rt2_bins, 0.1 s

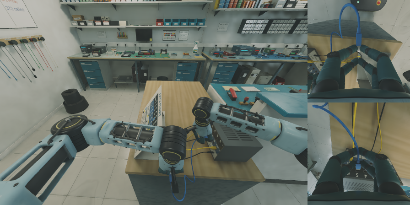R 474 -241 988, 5 -25 -97, 96 27 -2, 0, tips 19 -5 129, 19 3 130, -19 10 130, -19 -13 131. L 327 -60 1001, 13 -6 -99, -2 100 -6, 1, tips 18 8 131, 19 -9 130, -19 -6 130, -19 4 130. Base. Camera 141 1 1468, 80 2 -60, 2 -100 0

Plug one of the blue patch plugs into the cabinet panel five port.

0 132 126 126 127 127 117 255 128 128 128 128 128 128 128 128 128 128 128 128 129 124 127 127 129 130 255 128 128 128 128 128 128 128 128 128 128 128 128 128 128 128
